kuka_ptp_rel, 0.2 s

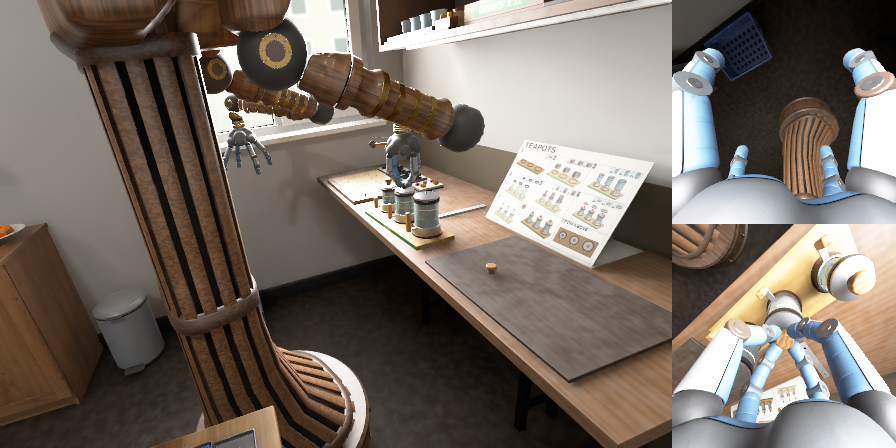R joints 18 63 -83 94 63 -97 77, 640 57 166, 0 1 -100, 100 -8 0, 20, tips 0 -20 177, 21 -2 177, 2 19 177, -18 1 177. L joints 8 68 92 122 -69 -100 56, 267 687 209, 0 0 -100, 100 7 0, 195, tips 0 110 179, 110 0 179, 0 -110 179, -110 0 179. Torso joints 392. Base. Camera -200 -908 570, 45 80 -39, 84 -52 -12

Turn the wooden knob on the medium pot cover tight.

R: PTP_REL {A1 0.21, A2 0.03, A3 0.07, A4 0.33, A5 0.06, A6 -0.20, A7 0.06}
R: GRIP(4.9)
